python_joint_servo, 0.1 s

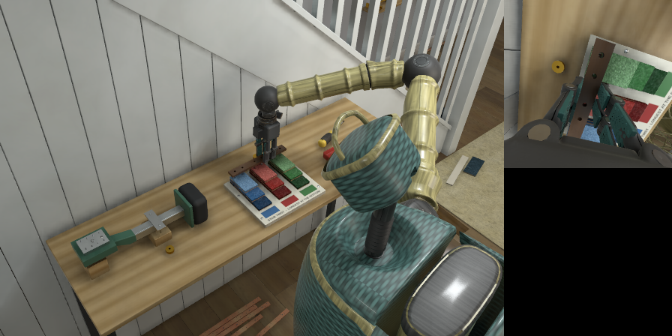R joints 127 58 47 111 -76 -74 -37, 680 -354 90, 0 0 -100, -99 16 0, 27. Torso joints 579. Camera -238 686 1289, 51 -53 -68, -72 -69 1
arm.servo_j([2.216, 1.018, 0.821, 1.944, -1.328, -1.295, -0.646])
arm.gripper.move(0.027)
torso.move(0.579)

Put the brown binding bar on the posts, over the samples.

arm.servo_j([2.206, 1.016, 0.813, 1.946, -1.338, -1.277, -0.642])
arm.gripper.move(0.018)
